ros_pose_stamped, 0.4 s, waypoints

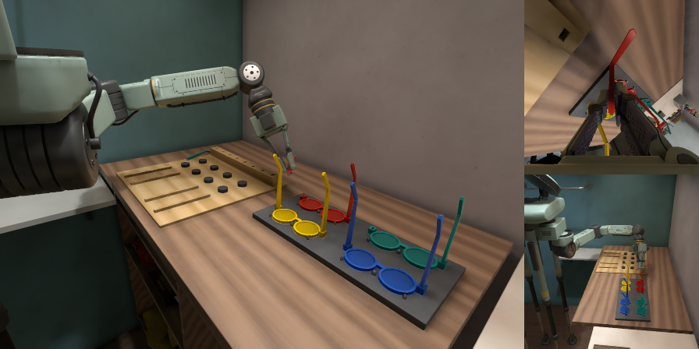R 712 33 895, 5 -55 -83, 63 -63 45, 10. Base. Camera 207 -403 1135, 64 67 -37, 73 -68 3
pose: {position: {x: 0.7124, y: 0.0328, z: 0.8953}, orientation: {x: 0.899, y: 0.330, z: -0.073, w: 0.279}}
gripper: {position: 0.0095}
base: {forward: 0.0000, left: 0.0000, turn_left: 0.000}

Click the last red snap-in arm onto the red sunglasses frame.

pose: {position: {x: 0.7131, y: 0.0275, z: 0.8992}, orientation: {x: 0.928, y: 0.188, z: -0.044, w: 0.319}}
gripper: {position: 0.0000}
base: {forward: 0.0001, left: 0.0003, turn_left: 0.000}
